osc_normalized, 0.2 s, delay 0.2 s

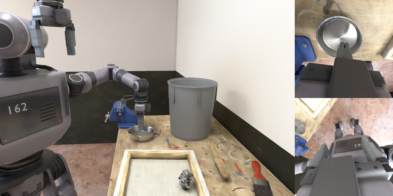R 278 27 460, 0 0 -100, 0 -100 0, 94. L 291 452 75, -1 0 -100, 45 -89 -1, 1. Camera 842 -364 494, -51 82 -27, 85 53 0

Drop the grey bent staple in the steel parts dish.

[0.000, 0.000, 0.000, 0.000, 0.000, 0.000, -1.00, 0.000, 0.000, -0.003, 0.000, 0.000, 0.000, 1.00]
